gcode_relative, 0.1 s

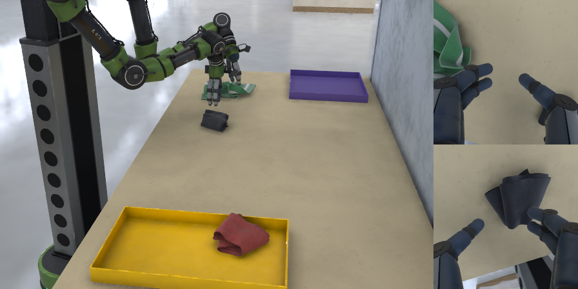R 387 270 889, 3 -17 -98, 14 -97 18, 61, tips 0 -40 145, 12 39 146, -12 38 147. L 402 462 917, 18 9 -98, 60 -80 4, 37, tips 0 27 146, 12 -26 146, -12 -27 146. Base. Camera 1097 -1425 1571, -35 83 -43, 92 38 0

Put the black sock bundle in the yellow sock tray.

T1 G91 G1 X-0.1 Y-0.2 Z0.3 A0.0 B0.0 C0.0 S62.2
T2 G91 G1 X0.0 Y0.0 Z0.0 A0.0 B0.0 C0.0 S36.7
